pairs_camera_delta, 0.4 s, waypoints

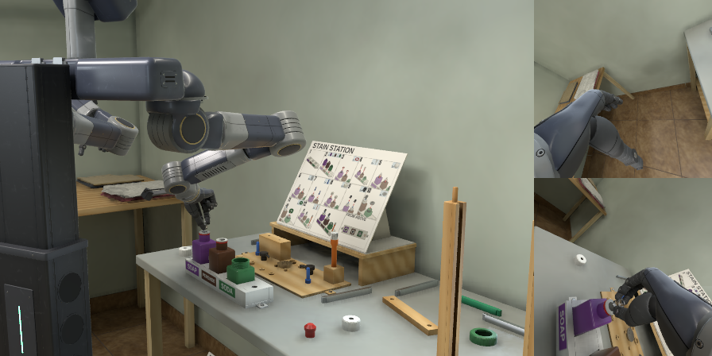R -182 128 1684, 29 86 43, 5 -46 89, 9, tips 16 34 125, 24 59 125, 6 58 125, -10 41 61, -21 40 55. L -577 -93 1956, 0 99 17, -45 15 -88, 96, tips 15 12 123, 21 -106 124, 4 -106 125, -13 -107 122, -28 -104 102. Base. Camera 564, 0 -99 -17

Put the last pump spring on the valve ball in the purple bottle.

R: position x=+0 y=+3 z=+1 rotation rx=+0.7 ry=-0.1 rz=+0.4 grip=-9 thumb thumb_x=-1 thumb_y=+6 thumb_z=-2 index index_x=-1 index_y=-4 index_z=-1 middle middle_x=+0 middle_y=-2 middle_z=-1 ring ring_x=+0 ring_y=+0 ring_z=+0 little little_x=+0 little_y=+0 little_z=+0 | L: position x=+0 y=+0 z=+0 rotation rx=+0.1 ry=+0.0 rz=+0.0 | base forward=+0 left=+0 turn_left=+0.0
